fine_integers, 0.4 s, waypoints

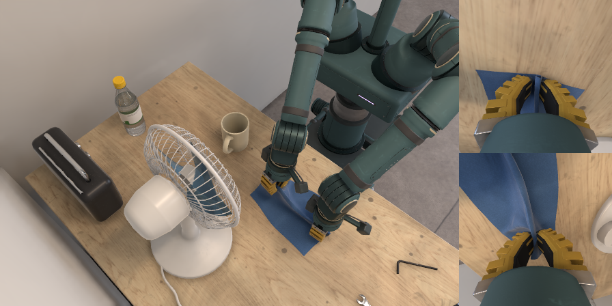R 621 92 61, 12 -2 -99, 98 -15 12, 5. L 613 251 13, 0 0 -100, 100 7 0, 13. Camera 1045 371 965, -38 -40 -83, -70 72 -3
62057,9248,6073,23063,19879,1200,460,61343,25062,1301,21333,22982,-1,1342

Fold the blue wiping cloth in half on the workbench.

62086,9249,6050,23070,19902,1186,562,61238,25077,1002,21335,22984,-2,801
